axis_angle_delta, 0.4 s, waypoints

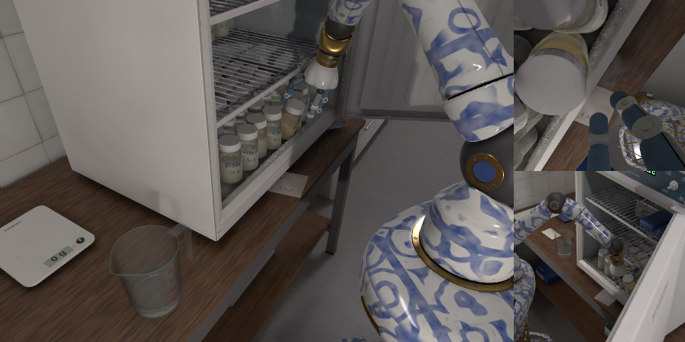R 120 -558 105, 16 -15 -98, -70 68 -22, 61, tips 0 -81 146, 13 13 155, -15 8 155. Camera 470 318 576, -18 -79 -59, -98 22 1

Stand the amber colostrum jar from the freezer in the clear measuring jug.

position: 0.0 0.0 0.0; rotation: 0.84 0.23 -0.50 0.1; gripper: 5.3; thumb: 0.0 1.2 0.1; index: -0.1 -0.1 0.0; middle: 0.1 -0.1 0.0
